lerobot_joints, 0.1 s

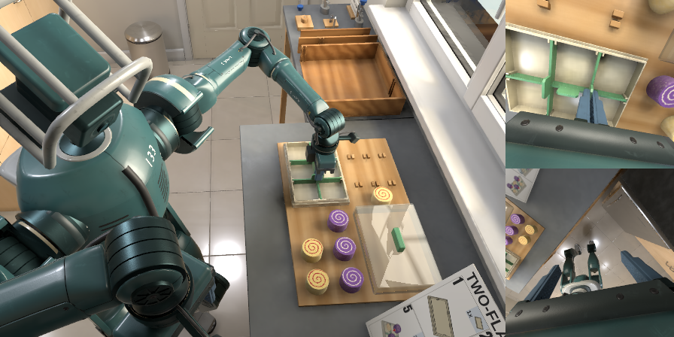R joints 152 35 -118 95 -42 99 -129, 378 -174 422, 0 0 -100, 0 -100 0, 110. L joints 101 92 -117 113 -96 76 -124, 335 450 52, 0 0 -100, 56 -83 0, 3. Torso joints 426. Base. Camera 541 -261 947, -33 55 -77, 86 52 0
{"right_j1.pos": 151.7, "right_j2.pos": 35.2, "right_j3.pos": -118.4, "right_j4.pos": 95.1, "right_j5.pos": -41.8, "right_j6.pos": 98.9, "right_j7.pos": -129.0, "right_grip.pos": 100, "left_j1.pos": 101.2, "left_j2.pos": 92.0, "left_j3.pos": -116.5, "left_j4.pos": 112.8, "left_j5.pos": -96.2, "left_j6.pos": 76.1, "left_j7.pos": -124.1, "left_grip.pos": 2, "t1.pos": 426.4, "forward.pos": 0.0, "left.pos": 0.0, "turn_left.pos": 0.0}

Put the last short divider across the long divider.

{"right_j1.pos": 151.6, "right_j2.pos": 35.0, "right_j3.pos": -118.4, "right_j4.pos": 94.9, "right_j5.pos": -41.8, "right_j6.pos": 98.9, "right_j7.pos": -129.0, "right_grip.pos": 100, "left_j1.pos": 100.9, "left_j2.pos": 91.8, "left_j3.pos": -116.8, "left_j4.pos": 112.3, "left_j5.pos": -96.1, "left_j6.pos": 75.8, "left_j7.pos": -124.4, "left_grip.pos": 0, "t1.pos": 426.0, "forward.pos": 0.0, "left.pos": 0.0, "turn_left.pos": 0.0}
